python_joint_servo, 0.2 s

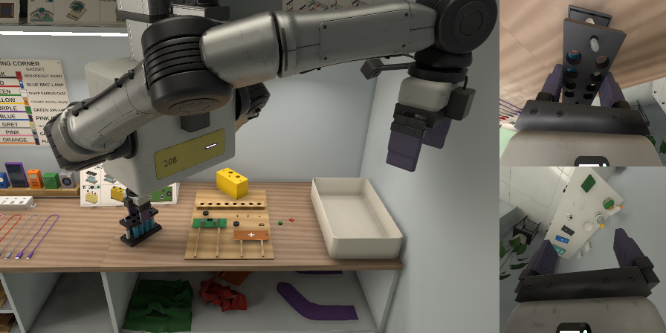R joints 122 0 -104 55 -57 98 -127, 579 31 723, 0 0 -100, 0 100 0, 94. L joints -43 20 -99 78 -48 -74 36, -381 78 98, 0 0 -100, 99 12 0, 59. Torso joints 586. Base. Camera 735 -486 944, -60 64 -47, 72 69 2
right.servo_j([2.123, 0.007, -1.818, 0.952, -0.986, 1.708, -2.225])
right.gripper.move(0.094)
left.servo_j([-0.745, 0.349, -1.734, 1.362, -0.830, -1.289, 0.629])
left.gripper.move(0.059)
torso.move(0.586)
base.move(0.000, 0.000, 0.000)

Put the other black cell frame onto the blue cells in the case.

left.servo_j([-0.742, 0.342, -1.731, 1.342, -0.829, -1.276, 0.636])
left.gripper.move(0.049)
